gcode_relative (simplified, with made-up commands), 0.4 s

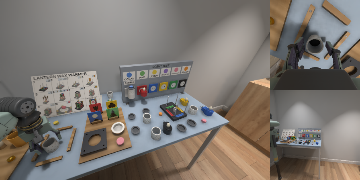R 615 298 48, 9 5 -99, 50 -86 0, 68. Base. Camera 242 -28 498, 82 -27 -51, -31 -95 0

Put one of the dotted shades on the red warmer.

G91 G1 X0.3 Y-0.2 Z-7.2 A0.4 B-0.1 C1.1 S68.3
